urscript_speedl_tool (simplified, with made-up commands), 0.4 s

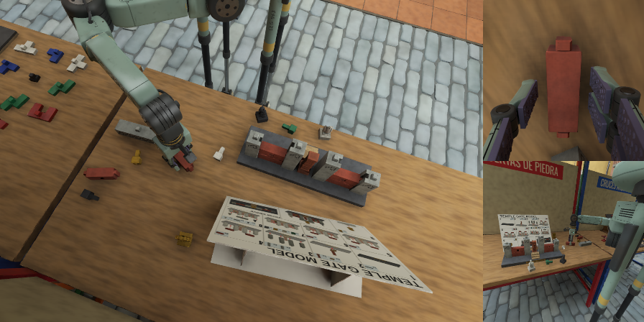R -152 728 294, 0 100 0, -72 0 -69, 49. Base. Camera 761, 4 93 36, 100 -5 0

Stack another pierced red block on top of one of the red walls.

speedl(in_tool([0.000, -0.001, 0.011, 0.00, 0.00, 0.00]), a=5)
rq_move(151)
set_base([0.000, 0.000, 0.000])
